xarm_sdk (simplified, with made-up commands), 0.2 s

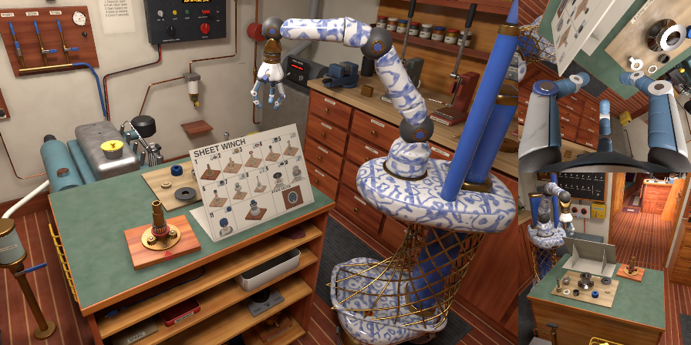R 593 60 333, 1 -1 -100, 85 -53 1, 51, tips 0 -34 146, 29 17 147, -29 17 147. Base. Camera 397 1256 793, 16 -84 -53, -98 -20 3
arm.set_servo_cartesian([593.2, 59.6, 333.3, 179.3, -0.1, 58.2])
arm.set_gripper_position(305)
arm.move_thumb(0.0, -33.6, 146.4)
arm.move_index(29.0, 16.7, 146.6)
arm.move_middle(-28.8, 16.8, 146.5)
base.move(0.0, 0.0, 0.0)

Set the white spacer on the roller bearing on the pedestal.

arm.set_servo_cartesian([592.9, 59.3, 333.4, 179.3, -0.1, 58.2])
arm.set_gripper_position(304)
arm.move_index(28.6, 15.9, 146.5)
arm.move_middle(-28.8, 16.9, 146.5)
base.move(18.7, -49.5, 0.0)
